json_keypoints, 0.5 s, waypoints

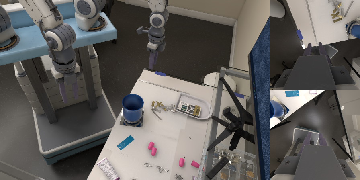R 600 -4 210, 4 -9 -100, 18 -98 9, 28. L 476 401 129, -1 0 -100, 60 -80 0, 25. Camera 1134 -16 808, -60 30 -75, 41 91 3
{"right": {"points": [595.4, 6.8, 329.5, 595.7, 19.6, 207.8, 604.2, -27.2, 212.3]}, "left": {"points": [477.1, 401.5, 249.4, 490.0, 383.0, 129.4, 463.0, 419.3, 129.4]}}

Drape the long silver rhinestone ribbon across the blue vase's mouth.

{"right": {"points": [586.7, -82.3, 344.6, 587.1, -70.1, 222.8, 595.5, -116.9, 227.5]}, "left": {"points": [460.1, 384.1, 167.9, 475.5, 368.5, 47.8, 443.5, 400.4, 48.0]}}
